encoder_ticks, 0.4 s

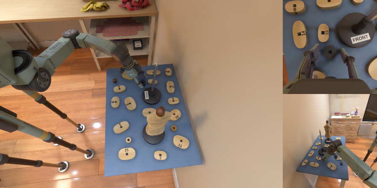R joints -55 79 84 122 109 75 153, 725 -113 808, 37 -30 -88, -64 -77 0, 60. Torso joints 604. Base. Camera 465 -552 1518, 26 44 -86, 87 -49 1
1421,2947,3000,3438,3285,2906,3792,60,604,0,0,2048

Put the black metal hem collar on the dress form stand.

1421,2947,3001,3438,3286,2905,3792,35,604,0,0,2048
